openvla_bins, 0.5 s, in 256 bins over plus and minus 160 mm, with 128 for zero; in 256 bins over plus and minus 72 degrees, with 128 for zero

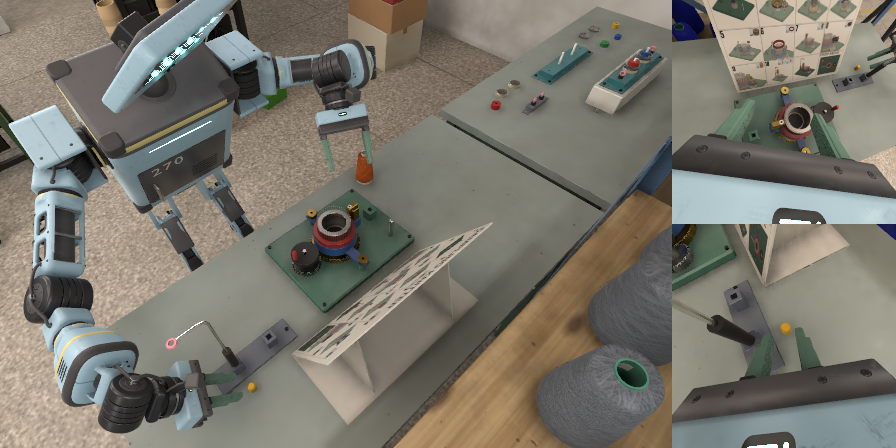R -211 333 827, 66 18 73, 44 70 -57, 31. L 34 -141 931, 21 97 13, -97 22 -11, 79. Base. Camera 1750, -4 -62 -78

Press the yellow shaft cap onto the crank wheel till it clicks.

149 133 149 128 128 128 72 128 128 128 128 128 128 183 128 128 128
